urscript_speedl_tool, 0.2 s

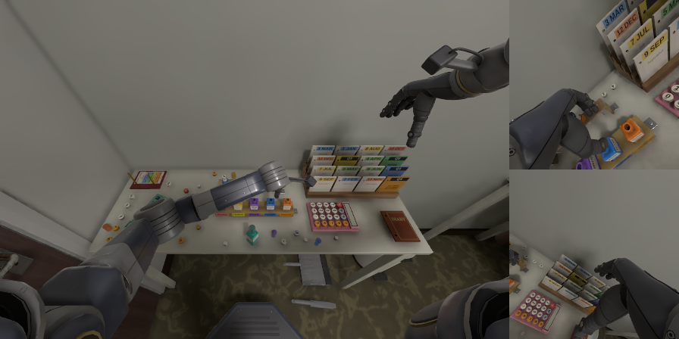R 341 260 371, 0 100 0, 0 0 100, 96, tips 15 -12 123, 21 106 124, 4 106 125, -13 107 122, -28 104 102. L 85 571 415, 2 100 1, -16 1 -99, 49, tips 16 -15 124, 24 -78 125, 6 -78 125, -10 -41 63, -22 -40 57. Base. Head 0 48. Camera 694, 0 74 67, 100 0 0

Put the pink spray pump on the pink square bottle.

speedl(in_tool([0.002, 0.001, 0.000, 0.00, 0.00, 0.00]), a=5) # right
rq_move(0) # right
set_thumb([0.000, 0.000, 0.000]) # right
set_index([0.000, 0.000, 0.000]) # right
set_middle([0.000, 0.000, 0.000]) # right
set_ring([0.000, 0.000, 0.000]) # right
set_little([0.000, 0.000, 0.000]) # right
speedl(in_tool([-0.193, -0.090, -0.023, 0.01, -0.03, -0.27]), a=5) # left
rq_move(126) # left
set_thumb([0.000, 0.000, 0.000]) # left
set_index([0.000, 0.000, 0.000]) # left
set_middle([0.000, 0.000, 0.000]) # left
set_ring([0.000, -0.001, 0.005]) # left
set_little([0.000, 0.000, 0.000]) # left
set_base([0.000, 0.000, 0.00])
set_head([0.00, 0.00])
